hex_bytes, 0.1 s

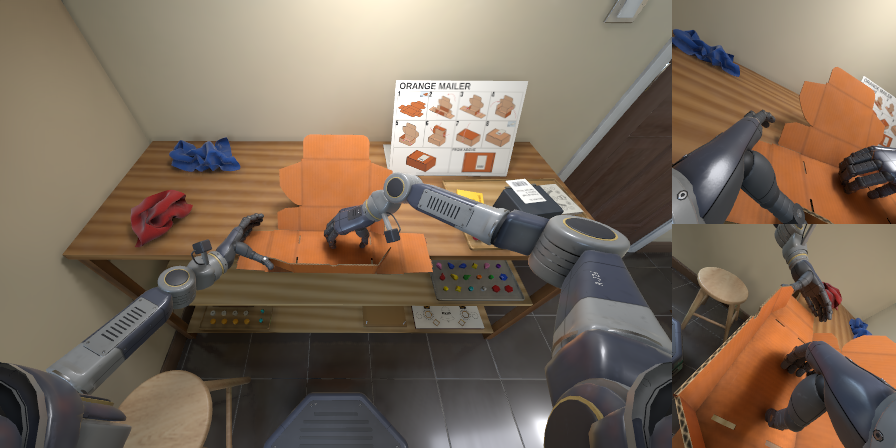R 32 595 424, -1 100 4, -100 -1 3, 63, tips 15 6 124, 21 84 125, 4 84 125, -13 85 121, -28 87 109. L -176 567 416, 86 41 30, 31 3 -95, 96, tips 18 37 106, 21 -130 107, 4 -130 108, -13 -131 105, -30 -124 85. Base. Head 0 50. Camera 1412, 0 77 64, 100 0 0

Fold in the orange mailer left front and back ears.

7FA7FD8048008008005D180080080080080080080080080080080080080080080085E79089A87C7F77D40007EC7F87FD800800800800800800800800800800800800800800800800800
